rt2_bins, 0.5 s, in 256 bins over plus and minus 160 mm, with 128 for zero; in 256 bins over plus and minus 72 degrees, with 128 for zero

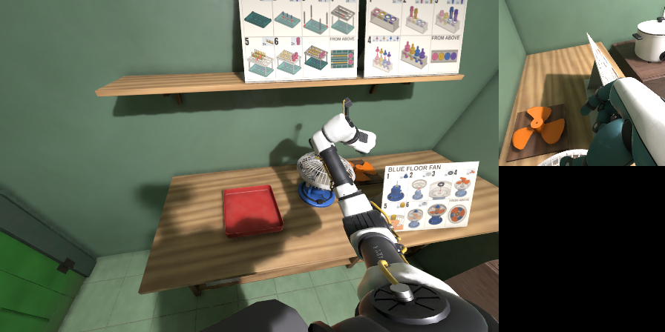R 453 -663 340, 49 -49 -72, -65 -76 8, 38, tips 15 11 125, 15 83 125, 6 44 74, -10 40 66, -21 39 60. Base. Camera 71 -38 704, 72 -29 -63, -37 -93 0

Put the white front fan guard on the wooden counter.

0 148 172 110 131 122 149 155 128 128 128 128 128 128 128 128 128 128 128 128 128 128 128 128 128 128
